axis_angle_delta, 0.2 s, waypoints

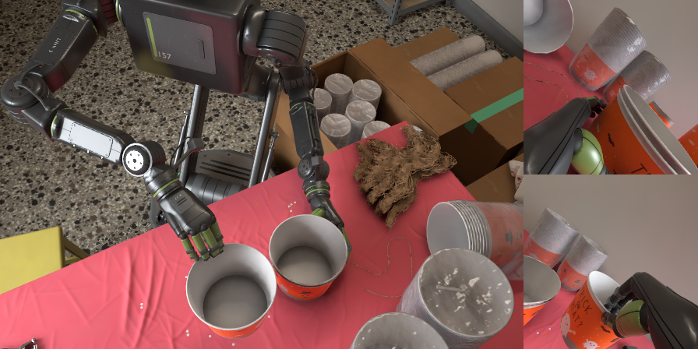R 501 225 242, 26 43 -87, 45 74 50, 0, tips 16 41 124, 20 54 126, 4 51 124, -12 51 122, -28 51 109. L 356 408 68, 97 -23 -11, -23 -97 1, 96, tips 15 24 116, 21 -117 117, 4 -116 120, -13 -116 116, -28 -112 97. Camera 902 441 1154, -54 -16 -83, -30 95 1

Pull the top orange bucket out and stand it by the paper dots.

right position: 2.8 -1.4 -3.8; rotation: -0.55 -0.22 -0.81 2.5; thumb: -0.1 1.7 -0.7; index: 0.0 -1.2 -0.5; middle: 0.0 -0.3 -0.2; ring: 0.1 -0.3 -0.1; little: 0.0 0.0 0.0
left position: 0.0 0.0 0.0; thumb: 0.0 0.0 0.1; index: 0.0 0.0 0.0; middle: 0.0 0.0 0.0; ring: 0.0 0.1 0.0; little: 0.0 -0.1 -0.1
